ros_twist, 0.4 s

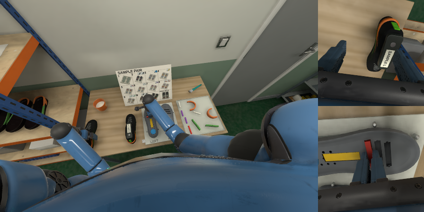R 478 -12 47, 0 1 -100, 99 14 0, 9. L 342 401 142, 9 6 -99, -1 100 6, 94. Base. Head -10 60. Camera 96 -12 852, 49 -9 -87, -18 -98 0

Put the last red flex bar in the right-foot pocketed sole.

right_twist: {linear: {x: 0.000, y: 0.000, z: 0.000}, angular: {x: 0.00, y: 0.00, z: 0.00}}
right_gripper: {position: 0.024}
left_twist: {linear: {x: 0.000, y: 0.000, z: 0.000}, angular: {x: 0.00, y: 0.00, z: 0.00}}
left_gripper: {position: 0.094}
cmd_vel: {linear: {x: 0.000, y: 0.000}, angular: {z: 0.000}}
head: {pan: 0.00, tilt: 0.00}
